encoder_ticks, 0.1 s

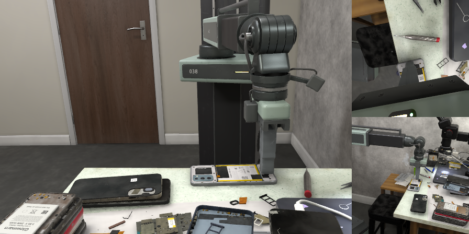R joints -25 205 0 -90 -87, 705 313 20, 0 0 -100, 93 38 0, 0. Torso joints 580. Camera 1273 392 303, -86 -42 -29, -42 91 -5
1758,205,2051,1025,1061,0,580

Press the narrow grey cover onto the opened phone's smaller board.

1758,206,2051,1025,1061,0,579
